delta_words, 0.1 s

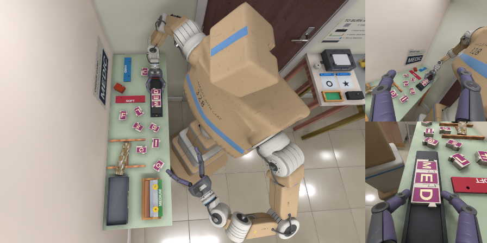R -94 1227 626, 4 66 -75, -100 0 -6, 64, tips 0 -41 146, 0 40 147. L 55 822 112, -57 7 82, 73 -42 54, 126, tips 0 75 146, 0 -74 147. Base. Camera 1258, 6 95 32, 100 -7 0

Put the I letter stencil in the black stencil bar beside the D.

R right 1 up 5 open 1t500500500i500500500 L right 0 tipaway 0 B500500500
